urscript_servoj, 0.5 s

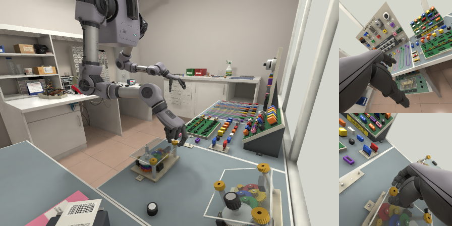R joints -14 4 104 -8 -54 19, 398 -318 84, 0 -1 -100, 97 -25 0, 30, tips 14 23 124, 22 68 126, 5 68 125, -12 42 56, -28 40 52. L joints -46 21 133 -4 -36 23, 289 320 190, 24 0 -97, -97 0 -24, 96, tips 15 12 123, 26 -105 124, 5 -106 125, -16 -106 122, -40 -102 103. Torso joints 575. Base. Camera 503 -867 391, -22 92 -31, 97 22 -1
servoj([-0.2520, 0.0693, 1.8194, -0.1452, -0.9481, 0.3400]) # right
rq_move(176) # right
set_thumb([0.014, 0.023, 0.124]) # right
set_index([0.022, 0.068, 0.126]) # right
set_middle([0.005, 0.068, 0.125]) # right
set_ring([-0.012, 0.042, 0.056]) # right
set_little([-0.028, 0.040, 0.052]) # right
servoj([-0.8081, 0.3581, 2.3141, -0.0702, -0.6260, 0.4088]) # left
rq_move(0) # left
set_thumb([0.015, 0.012, 0.123]) # left
set_index([0.026, -0.105, 0.124]) # left
set_middle([0.005, -0.106, 0.125]) # left
set_ring([-0.016, -0.106, 0.122]) # left
set_little([-0.040, -0.102, 0.103]) # left
set_torso([0.575])
set_base([0.000, 0.000, 0.0000])

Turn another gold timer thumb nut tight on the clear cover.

servoj([-0.1572, 0.4221, 1.7841, 0.8738, -1.1410, -0.8342]) # right
rq_move(179) # right
set_thumb([0.015, 0.025, 0.124]) # right
set_ring([-0.011, 0.040, 0.065]) # right
set_little([-0.028, 0.037, 0.059]) # right
servoj([-0.8089, 0.3583, 2.3136, -0.0735, -0.6250, 0.4109]) # left
